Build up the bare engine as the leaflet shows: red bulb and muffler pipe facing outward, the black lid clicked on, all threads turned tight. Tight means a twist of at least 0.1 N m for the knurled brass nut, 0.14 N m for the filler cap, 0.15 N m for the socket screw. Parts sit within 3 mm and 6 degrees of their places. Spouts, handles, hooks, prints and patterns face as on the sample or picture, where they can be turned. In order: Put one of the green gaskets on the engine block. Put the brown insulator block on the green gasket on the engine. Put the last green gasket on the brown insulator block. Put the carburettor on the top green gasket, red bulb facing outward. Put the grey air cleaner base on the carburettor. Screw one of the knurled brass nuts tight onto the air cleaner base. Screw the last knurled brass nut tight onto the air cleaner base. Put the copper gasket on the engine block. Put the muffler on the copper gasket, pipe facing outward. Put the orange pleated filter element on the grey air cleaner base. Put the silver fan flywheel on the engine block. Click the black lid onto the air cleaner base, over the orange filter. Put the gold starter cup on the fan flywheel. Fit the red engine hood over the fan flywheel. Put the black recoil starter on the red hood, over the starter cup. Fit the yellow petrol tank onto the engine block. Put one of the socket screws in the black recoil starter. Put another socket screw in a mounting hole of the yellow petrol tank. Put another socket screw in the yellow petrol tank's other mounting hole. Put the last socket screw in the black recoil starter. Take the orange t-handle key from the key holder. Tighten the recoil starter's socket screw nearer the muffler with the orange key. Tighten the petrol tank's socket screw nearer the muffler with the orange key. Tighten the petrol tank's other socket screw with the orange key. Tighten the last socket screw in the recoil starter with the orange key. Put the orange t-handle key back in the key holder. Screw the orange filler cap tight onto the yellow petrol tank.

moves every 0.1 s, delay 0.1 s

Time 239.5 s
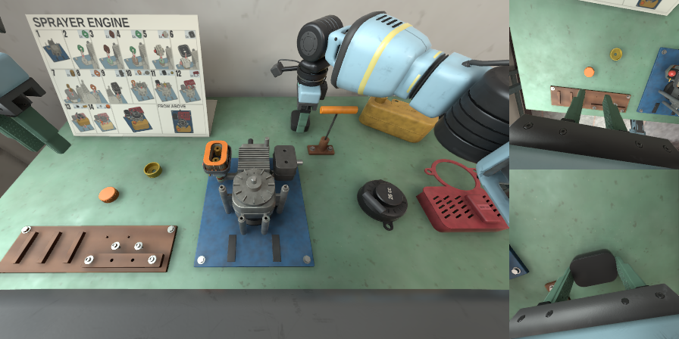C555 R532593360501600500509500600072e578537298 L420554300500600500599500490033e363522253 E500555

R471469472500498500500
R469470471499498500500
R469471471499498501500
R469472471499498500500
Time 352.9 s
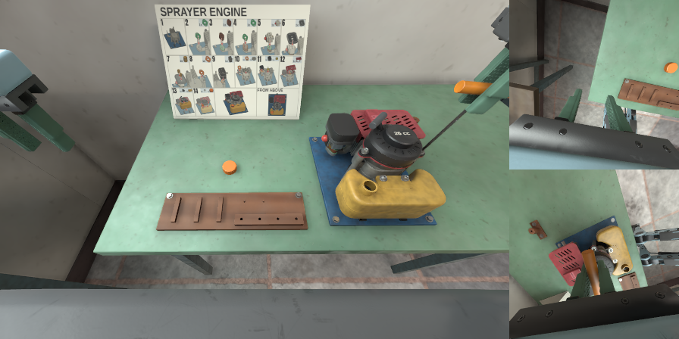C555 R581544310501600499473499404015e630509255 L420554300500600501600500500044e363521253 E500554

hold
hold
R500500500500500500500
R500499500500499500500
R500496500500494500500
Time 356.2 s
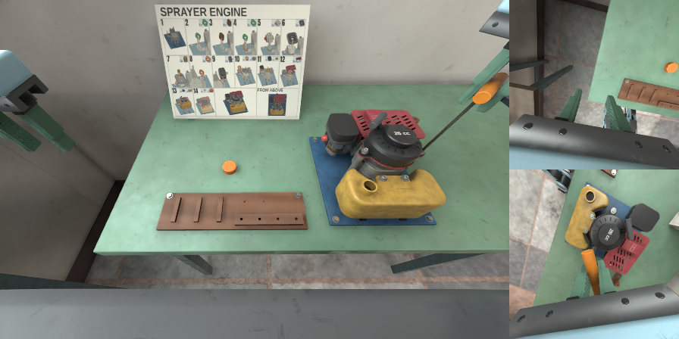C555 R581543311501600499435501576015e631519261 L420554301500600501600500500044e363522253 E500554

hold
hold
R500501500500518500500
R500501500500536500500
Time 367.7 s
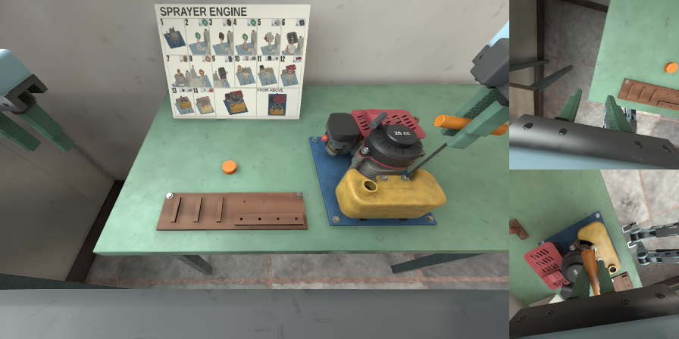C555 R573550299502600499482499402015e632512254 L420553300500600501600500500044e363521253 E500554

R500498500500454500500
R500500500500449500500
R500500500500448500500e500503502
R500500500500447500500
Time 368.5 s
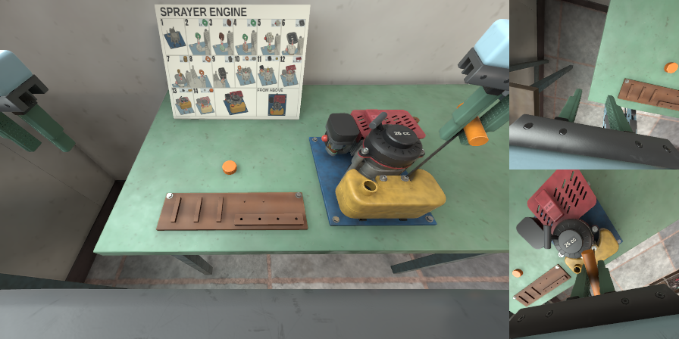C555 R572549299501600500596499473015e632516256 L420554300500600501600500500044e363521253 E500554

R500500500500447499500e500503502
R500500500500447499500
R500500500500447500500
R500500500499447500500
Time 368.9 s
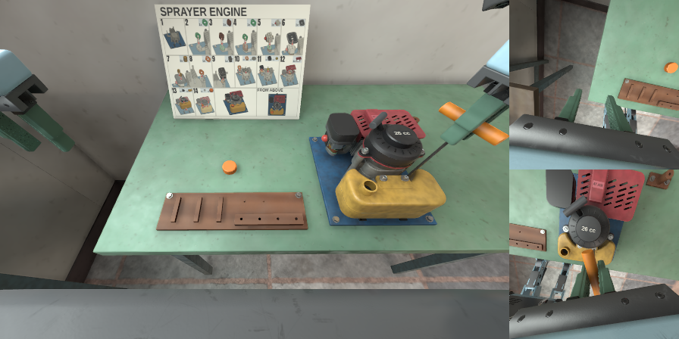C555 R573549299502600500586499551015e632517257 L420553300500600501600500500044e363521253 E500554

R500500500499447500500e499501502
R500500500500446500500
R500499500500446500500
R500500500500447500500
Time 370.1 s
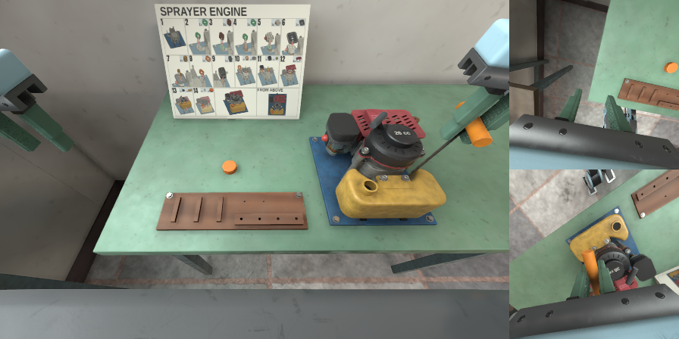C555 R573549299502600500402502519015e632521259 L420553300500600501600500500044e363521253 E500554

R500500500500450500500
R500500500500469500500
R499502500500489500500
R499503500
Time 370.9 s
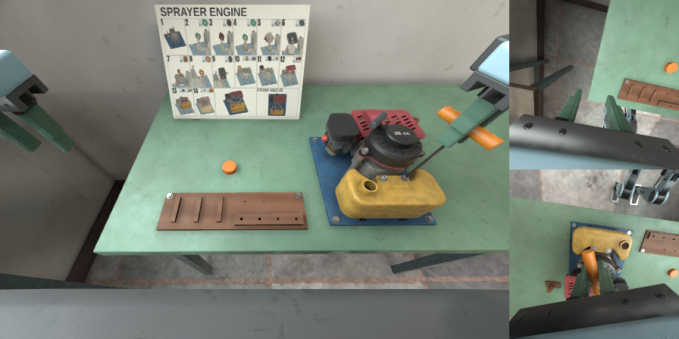C555 R572551299502600500407502462015e632523259 L420554300500600501600500500044e363522253 E500554

hold
R500501500
Re501496497
hold
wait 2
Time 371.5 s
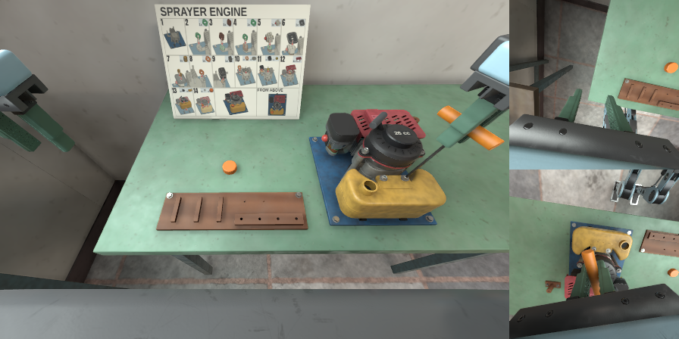C555 R572551299502600500407502462015e632521259 L420553300500600501600500500044e363522253 E500554

R500502501500523500500
R500502501500545501500
R500502501500554501500
R501501500500555500500e500494497
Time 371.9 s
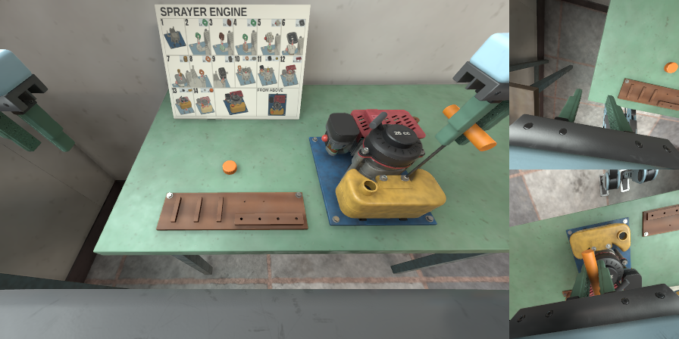C555 R572551299501600500400501504015e633521259 L420553300500600501600500500044e363521253 E500554

R500501500500556500500
R500501500500556500500
R500501500500555500500e500496498
R500501500500554500500
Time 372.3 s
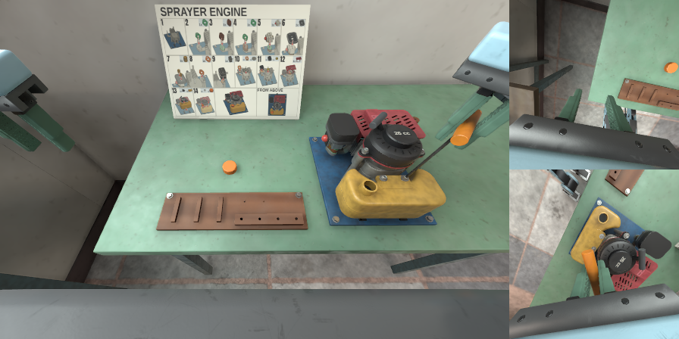C555 R572551299502600500436501577015e633519258 L420553300500600501600500500044e363521253 E500554

R500501500500554500500e500494497
R500501500500555500500
R500501500500555501500
R500501500500555501500e500497498
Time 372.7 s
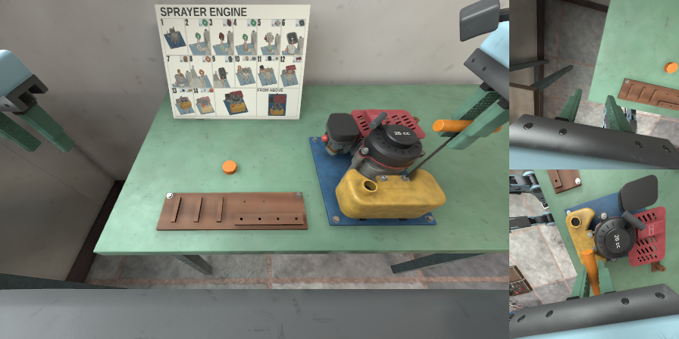C555 R573551299502600500513500599015e633517256 L420554300500600501600500500044e363521253 E500554

R500501500500554500500
R499501500500554500500e500494497
R500501500500555500500
R500501500500555501500
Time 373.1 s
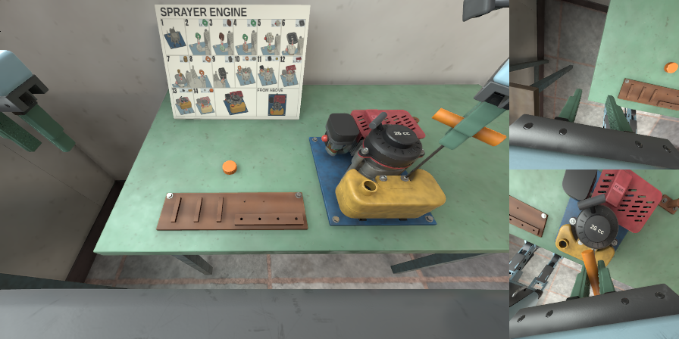C555 R573551299502600500581499558015e633515256 L420554300500600501600500500044e363521253 E500554

R500501500500555501500e499494497
R500501500500555500500
R500501501500554500500
R500501501500554500500e500495497
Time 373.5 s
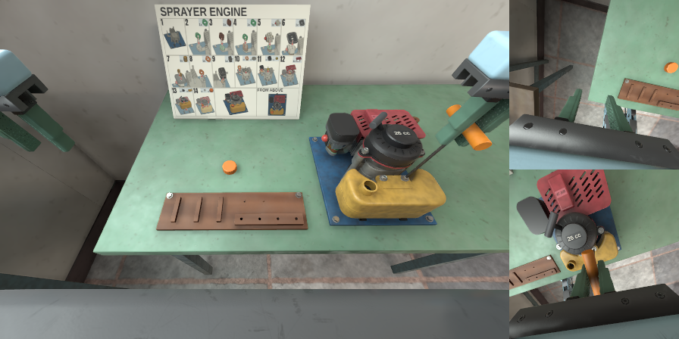C555 R573551299502600499598498480015e633513254 L420553300500600501600500500044e363521253 E500554

R500501500500555500500
R500501500501555500500e501502500
R500501500501555500500
R500501501500555500500
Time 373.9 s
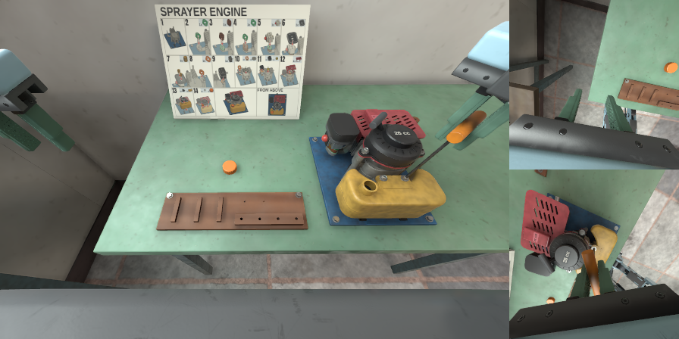C555 R573551299502600500552499414015e632512254 L420553301500600501600500500044e363522253 E500554

R500501501500555500500
R500501500500551500500e500494496
R500501500501532500500
hold
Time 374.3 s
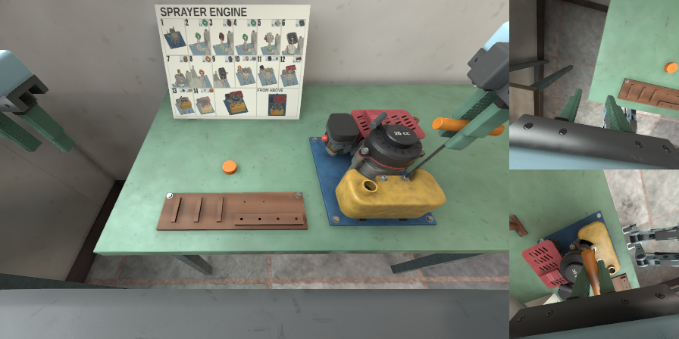C555 R573551299502600499478500402015e632511253 L420554300500600501600500500044e363522253 E500554

hold
hold
R500497500500493500500
R500494500500484500500e500507505
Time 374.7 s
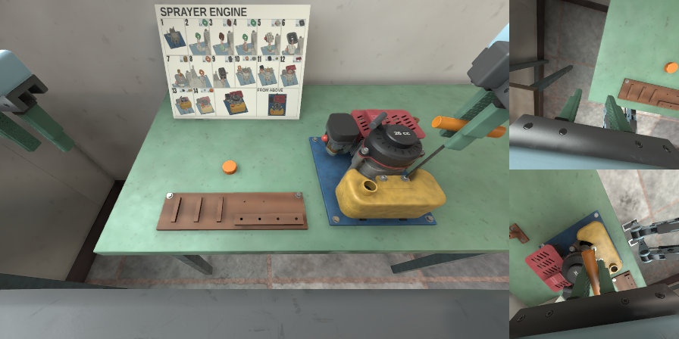C555 R572551299502600499475500403015e632510253 L420554300500600501600500500044e363521253 E500554

R500494500500469500500e501509505
R501498500500455500500e500506503
R500499500500448500500
R500500500499447500500
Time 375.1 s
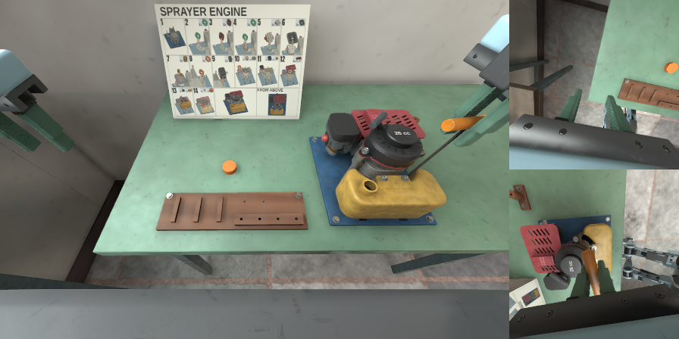C555 R573549299502600500528499404015e632513254 L420553300500600501600500500044e363521253 E500554

R500500501499447500500
R500500501500447500500e500503502
R500500500500447500500
R500500499500447500500
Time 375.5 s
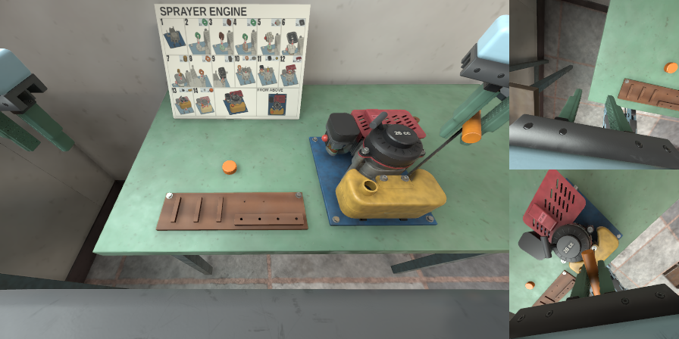C555 R572549299501600499588498453015e632515256 L420553300500600501600500500044e363521253 E500554

R500500500500447500500e500504502
R500500500500447500500e500500500
R500500500500446500500
R500500500500446500500e500502501
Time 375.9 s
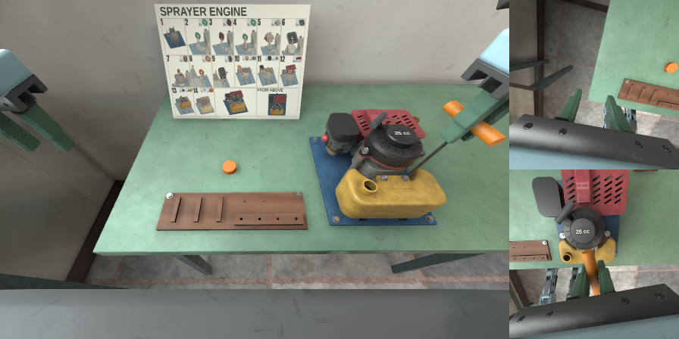C555 R572549299501600499595499531015e632517257 L420553300500600501600500500044e363521253 E500554

R501500500500447500500
R500500500500447500500
R500500500500447500500e500504502
R500500500500446500500
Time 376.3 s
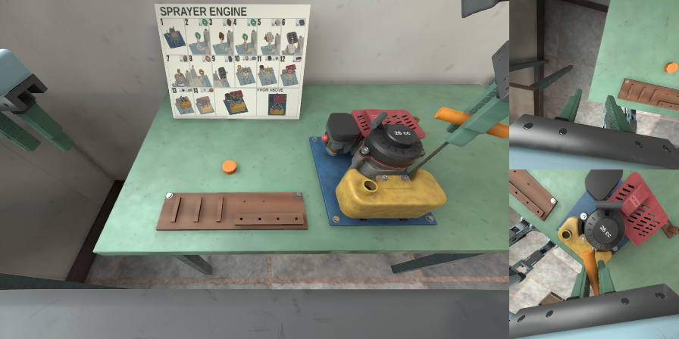C555 R572549299501600499543500590015e632518257 L420553300500600501600500500044e363521253 E500554

R500500500500447500500
R500500500500447500500e500504502
R500500500500447500500
R500500500500447500500
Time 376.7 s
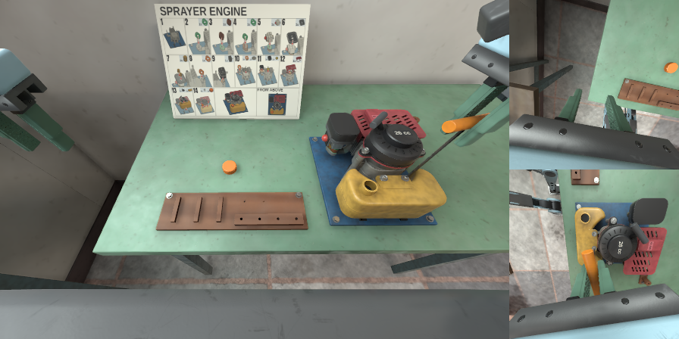C555 R573549299501600499465501594015e632520258 L420553300500600501600500500044e363521253 E500554

R500500500500446500500e500504502
R500500500500446500500
R500500500500447500500e500500500
R500500500500447500500e500498499
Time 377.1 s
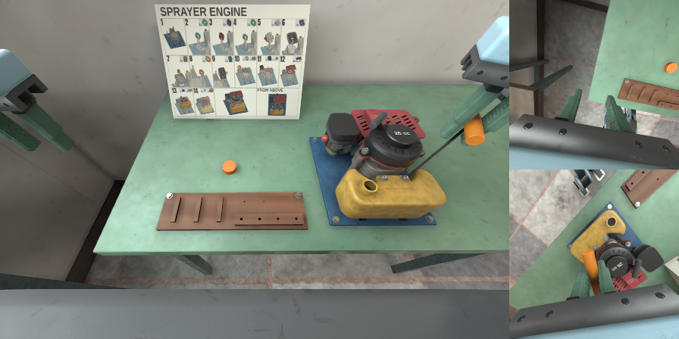C555 R573549299501600499408502539015e632522260 L420553300500600501600500500044e363521253 E500554

R500499500500447500500e501495497
R500500500500450500500
R500502500500469500500
R499503500500489500500
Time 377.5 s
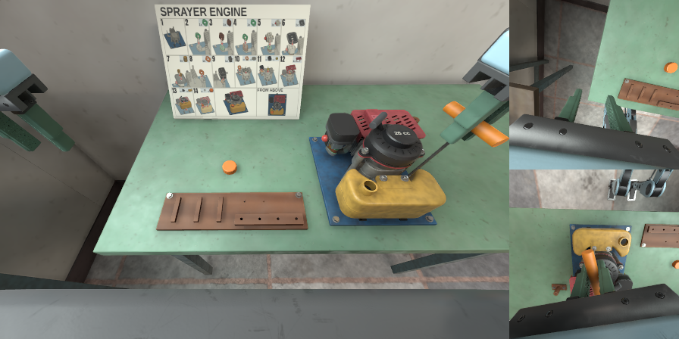C555 R573549299502600499406502467015e632521259 L420553300500600501600500500044e363521253 E500554

R499504500
R500505500
hold
hold
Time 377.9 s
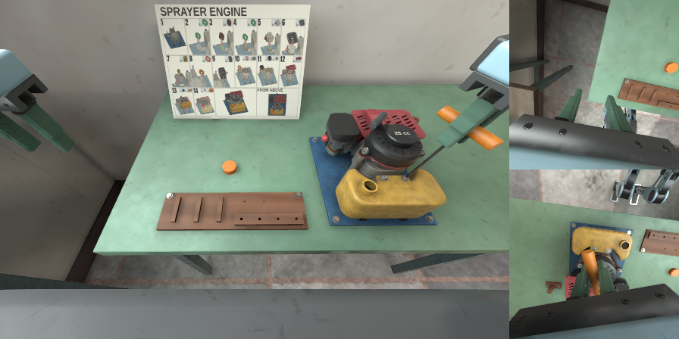C555 R572551299502600500407501463015e632522259 L420553300500600501600500500044e363521253 E500554

R500501500500523500500e501496497
R500501501500546501500
R500501501500554501500
R500501500500554500500e501495497
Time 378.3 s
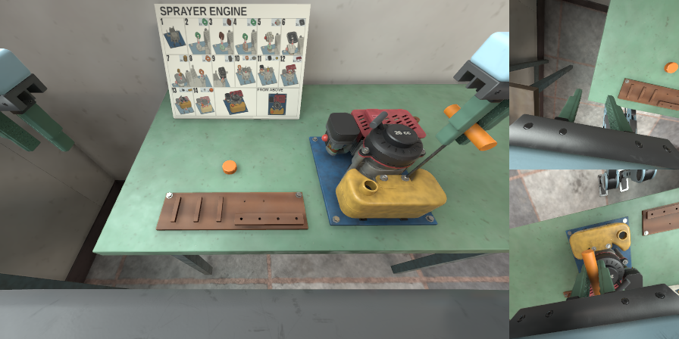C555 R572551299501600499400501506015e633521258 L420553300500600501600500500044e363521253 E500554

R500501500500554500500
R500501499500552500500
R500501500500539500500
R500501500500526500500e500496498
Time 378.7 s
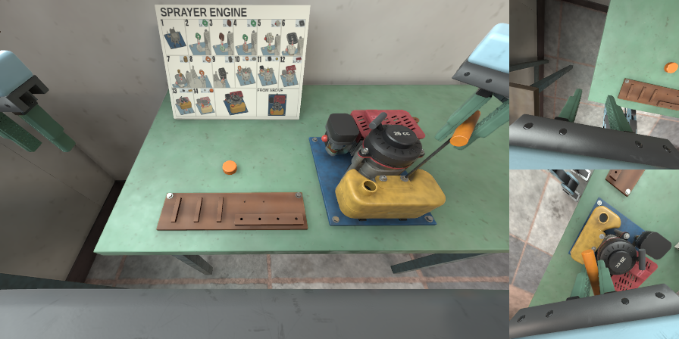C555 R573551299501600500433501574015e633520258 L420554301500600501600500500044e363522253 E500554

R500501500500519500500
R500501500500518500500
R500501500499518500500
R500501500499520500500
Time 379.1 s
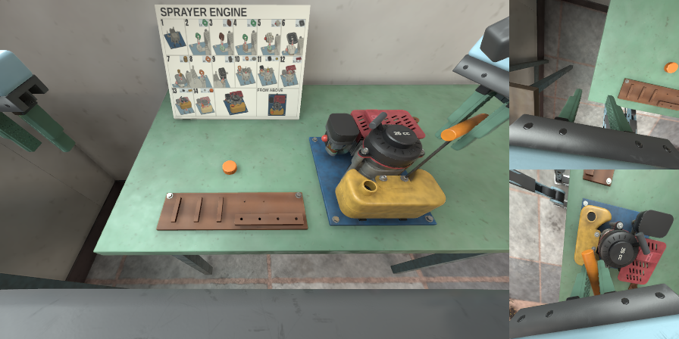C555 R573551299501600500459501591015e633519257 L420554301500600501600500500044e363522253 E500554

R500501499500533500500
R500500499500547500500e500495497
R500500500500553500500
R500500500500554500500e500494497
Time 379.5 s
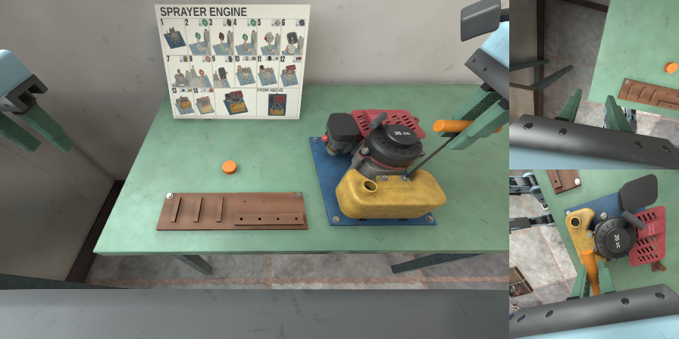C555 R573551299502600500514500599015e633518256 L420553300500600501600500500044e363521253 E500554

R500500500500554500500
R500500500500554500500
R500500500500554500500e500494497
R500500500500555500500
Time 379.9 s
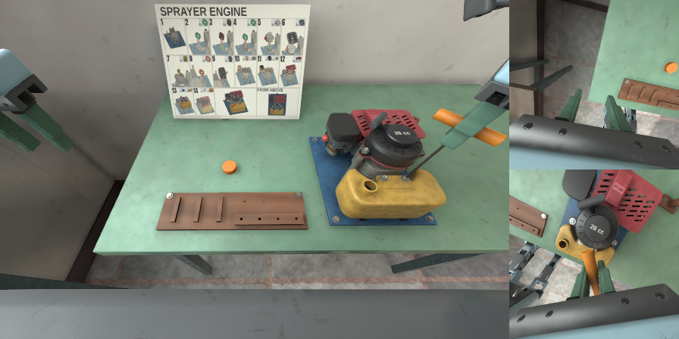C555 R573551299502600499581499558015e633516256 L420553300500600501600500500044e363521253 E500554

R500500500500555500500
R500500500500554500500e500495497
R500500500500554500500
R500500500500554500500
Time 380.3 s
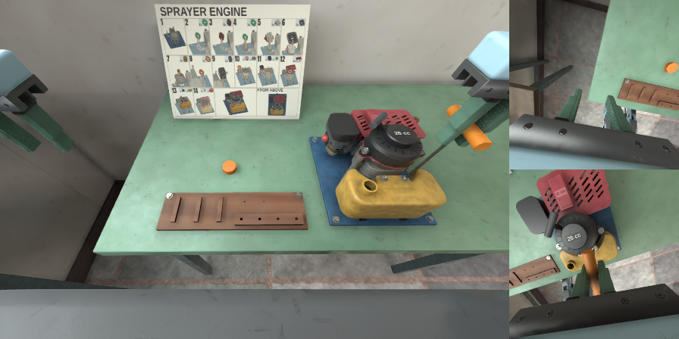C555 R573551299502600499598498480015e632513254 L420553300500600501600500500044e363521253 E500554

R500500500500554500500
R500500500500555500500
R500500500501555500500
R500500500501554500500
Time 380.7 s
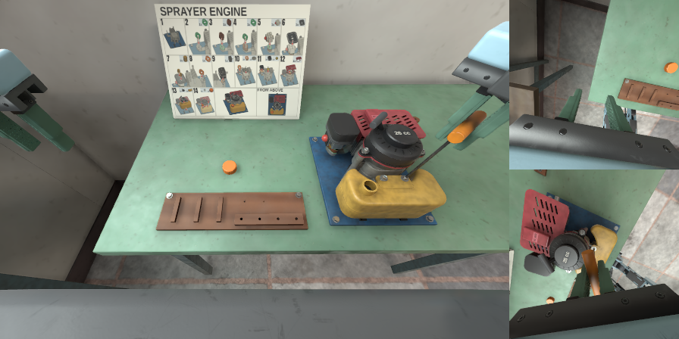C555 R573551299502600499552498414015e632512254 L420553300500600501600500500044e363521253 E500554

R500500500500554500500
R500500501500551500500
R500500500500532500500
hold
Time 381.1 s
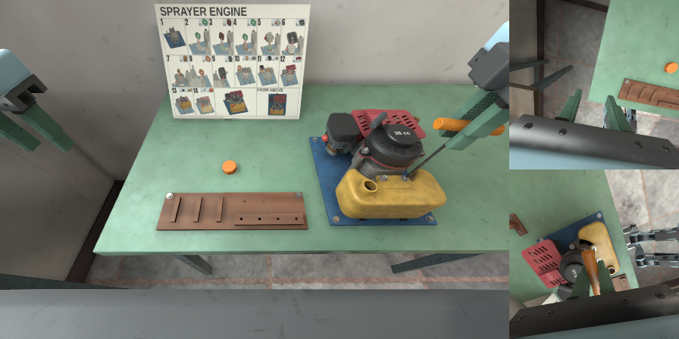C555 R573551299501600499479499402015e632511253 L420553300500600501600500500044e363521253 E500554

R500500500501502500500
hold
R500500501500500500500
hold
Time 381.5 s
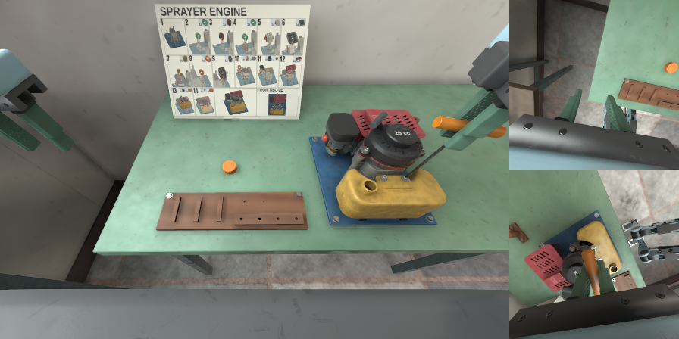C555 R573551299501600500475500403015e632511253 L420553300500600501600500500044e363521253 E500554

R500499500500499500500
R500497500501494500500
R500495500500485500500
R500496500500469500500
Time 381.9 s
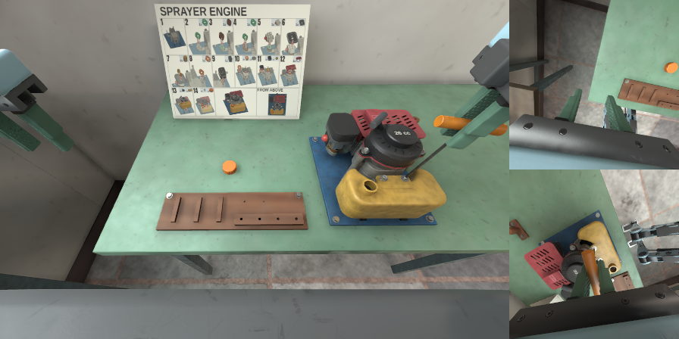C555 R573550299501600500482500402015e632511253 L420553300500600501600500500044e363521253 E500554

R500499500500455500500
R500500500500449500500
R501500500500447500500
R500500500500447500500
